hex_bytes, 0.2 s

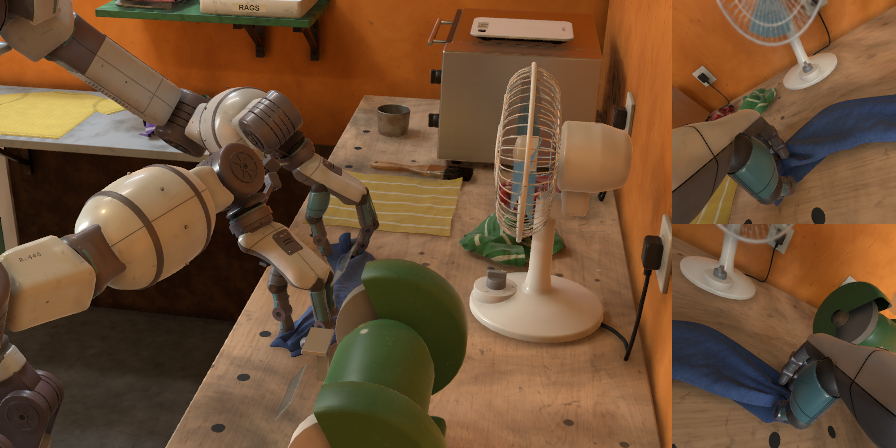R -47 740 1236, 0 100 0, 81 1 -59, 28, tips 22 34 153, 30 82 155, 6 82 155. L 12 738 1519, 1 100 -1, -100 1 -5, 31, tips 22 -34 153, 29 -87 154, 5 -85 154. Base. Camera 1614, 0 42 91, 100 -1 0

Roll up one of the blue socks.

800800800800800800AF67FF7EF8008008008008008137FF800800800800800800A1F7FF80E7FD8017EA8008037D07FB800800800
